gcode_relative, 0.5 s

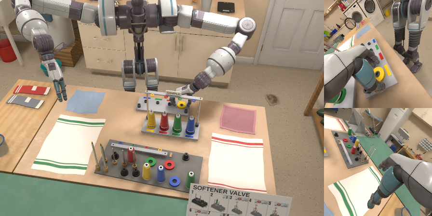R 522 -447 337, 0 0 -100, 96 26 0, 119, tips 21 -14 152, 30 130 154, 6 130 155. L 384 246 38, 2 0 -100, 28 96 1, 72, tips 21 -13 153, 33 -108 154, 9 -104 154. Base. Camera 1786 -71 1372, -71 9 -69, 12 99 1

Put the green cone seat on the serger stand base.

T2 G91 G1 X1.2 Y-1.7 Z61.0 A-0.2 B0.1 C0.0 S68.9
T2 M100 (index) 0.0 7.3 0.5
T2 M100 (middle) 0.0 1.1 -0.6
